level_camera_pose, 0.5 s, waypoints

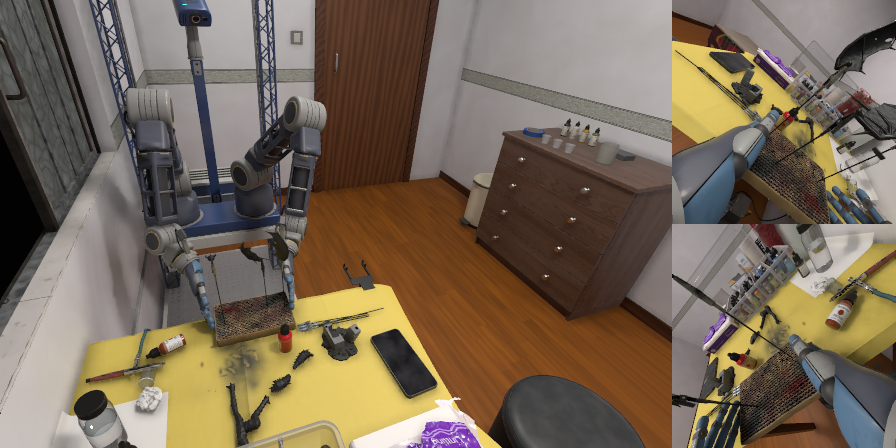R -235 600 653, 99 15 -1, -9 56 -82, 26, tips 46 87 63, 22 120 81, 4 130 84, -15 123 80. L -154 605 685, -69 9 -72, -70 -34 63, 25, tips 47 -87 63, 22 -121 81, 3 -129 86, -15 -125 77. Camera 1393, 2 52 85, 100 -4 0
R441650413599515499491556418026t500500500i500500500m500500500r500500500 L462651421431509428430466563025t500500500i500500500m500500500r500500500

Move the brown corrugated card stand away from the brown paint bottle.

R442648414599514500492556417025t500500501i500500501m499496504r500497503 L461649421431509428430466563025t501500500r499505506
